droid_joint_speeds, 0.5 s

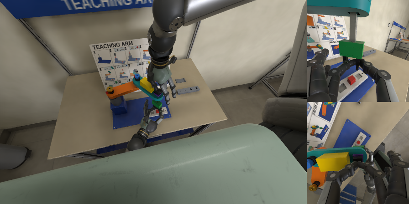R joints 128 28 -112 127 -67 24 -30, 406 -100 1093, 0 2 -100, -80 -60 -1, 0, tips 0 -6 143, 23 78 145, 0 4 145, -23 77 145. L joints -4 27 -68 116 28 -4 96, 385 -105 928, 74 -67 -3, -67 -74 2, 2, tips 0 11 144, 23 -77 145, 0 -9 146, -23 -78 145. Torso joints 778. Base. Camera 118 -15 1488, 49 -11 -86, -22 -98 0

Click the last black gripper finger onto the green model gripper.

[0.03, 0.01, 0.03, 0.01, -0.02, 0.04, 0.01, 1.00, 0.000, 0.000, 0.000, 0.000, 0.000, 0.000, 0.000, 0.000, 0.000, 0.000, 0.000, 0.000, -0.01, -0.01, 0.00, -0.03, 0.00, 0.03, 0.00, 1.00, 0.000, 0.000, 0.000, 0.000, 0.000, 0.000, 0.000, 0.000, 0.000, 0.000, 0.000, 0.000, 0.000, 0.000, 0.000, 0.000]
